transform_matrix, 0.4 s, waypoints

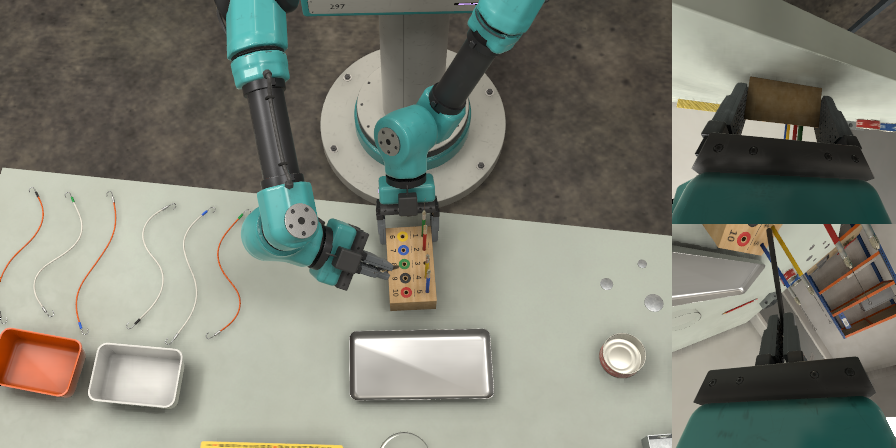R 803 -63 968, 11 85 -52, -82 37 43, 4. L 684 -17 830, 62 4 -78, -6 100 0, 80. Camera 1286 -26 2260, -40 -8 -92, -3 100 -7
right matrix: -0.556 -0.824 0.110 0.803 -0.380 0.370 0.848 -0.063 -0.739 0.430 -0.519 0.968; gripper: 0.004
left matrix: -0.783 -0.060 0.619 0.684 -0.047 0.998 0.037 -0.017 -0.620 0.000 -0.784 0.830; gripper: 0.080

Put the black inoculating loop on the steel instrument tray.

right matrix: -0.838 -0.492 0.236 0.841 -0.104 0.568 0.817 -0.073 -0.536 0.660 -0.527 0.954; gripper: 0.000
left matrix: -0.784 -0.060 0.618 0.684 -0.046 0.998 0.038 -0.017 -0.619 0.001 -0.785 0.830; gripper: 0.070
